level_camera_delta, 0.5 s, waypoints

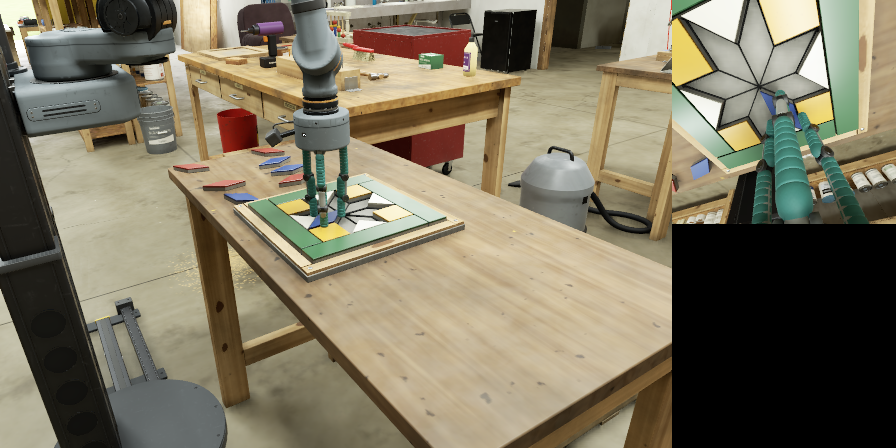R -36 411 916, 0 100 0, 80 0 -60, 47. Base. Camera 451, -2 43 90, 100 4 0

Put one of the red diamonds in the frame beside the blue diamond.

R500500500500501499515 B500500500
